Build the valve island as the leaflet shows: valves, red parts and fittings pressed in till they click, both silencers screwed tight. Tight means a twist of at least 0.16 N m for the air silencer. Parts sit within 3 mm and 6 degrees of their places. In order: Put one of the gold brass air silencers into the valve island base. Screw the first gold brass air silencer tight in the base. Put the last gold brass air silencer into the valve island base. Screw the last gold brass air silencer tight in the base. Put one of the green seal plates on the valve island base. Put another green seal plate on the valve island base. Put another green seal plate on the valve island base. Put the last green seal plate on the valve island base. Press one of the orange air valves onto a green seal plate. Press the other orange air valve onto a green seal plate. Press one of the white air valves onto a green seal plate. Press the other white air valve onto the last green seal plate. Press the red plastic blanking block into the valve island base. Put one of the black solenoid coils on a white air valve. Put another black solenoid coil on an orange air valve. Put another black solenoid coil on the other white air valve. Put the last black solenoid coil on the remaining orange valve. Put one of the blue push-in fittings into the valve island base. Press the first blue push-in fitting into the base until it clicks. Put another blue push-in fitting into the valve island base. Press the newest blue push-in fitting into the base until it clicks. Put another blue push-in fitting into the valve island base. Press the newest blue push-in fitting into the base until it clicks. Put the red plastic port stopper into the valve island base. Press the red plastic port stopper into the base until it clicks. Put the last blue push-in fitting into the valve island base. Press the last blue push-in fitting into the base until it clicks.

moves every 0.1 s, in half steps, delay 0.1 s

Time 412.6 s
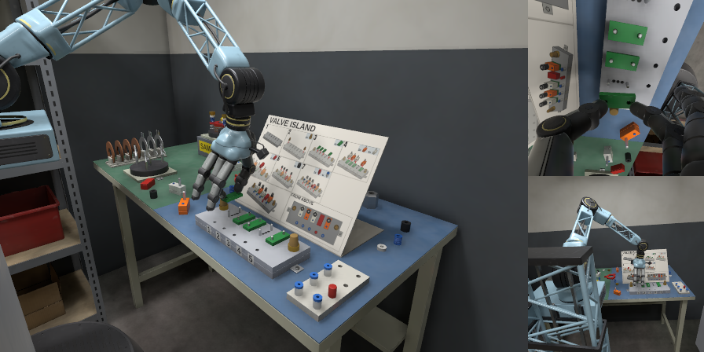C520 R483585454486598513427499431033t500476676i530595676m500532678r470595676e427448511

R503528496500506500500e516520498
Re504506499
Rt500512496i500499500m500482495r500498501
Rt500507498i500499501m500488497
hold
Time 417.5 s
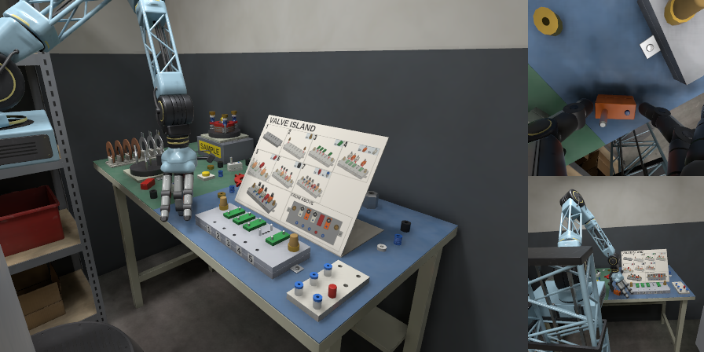C520 R443603475500600497508497400070t500453676i530624657m500546678r470623659e404434521

R500500500
Rt500502500m500498500r500502498
R500502498t500505500m500495500
R498502500500498500500
Rt500505500m500495500
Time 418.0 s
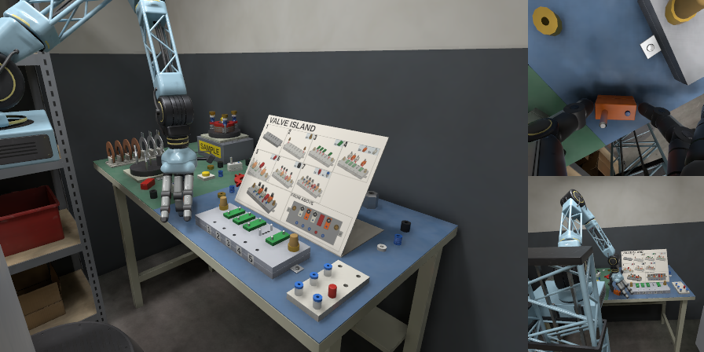C520 R443604475500600497508497400065t500455676i530624657m500543678r470622660e404434520

Rt500505500m500494500
Rt500506500m500494500
R500500498t500506500m500494500
Rt500506499m500491498
Rt500518495i500495504m500472491r500499500
Rt500529490i500493506m500456482r500496503
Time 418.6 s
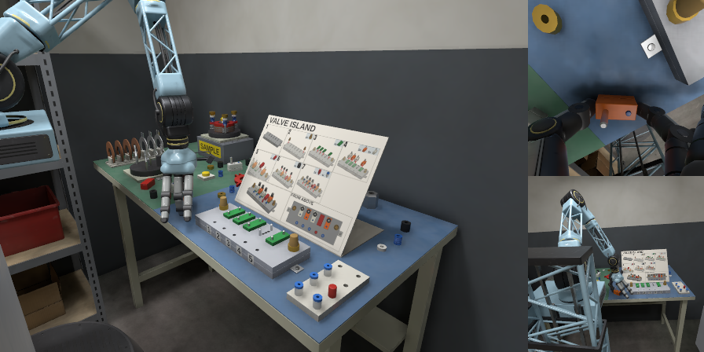C520 R442604475500600497509497400054t500460676i530624657m500537679r470622660e404434520

R500494500t500533488i500492506m500451478r500493505
R499476496t500533488i500492506m500451478r500495504
R500458486500504500500i500492506m500450478r500497502
R515448460500512500500t500532489i500492505r500499501
R534446433500520500500i500492505r500498501e505480473
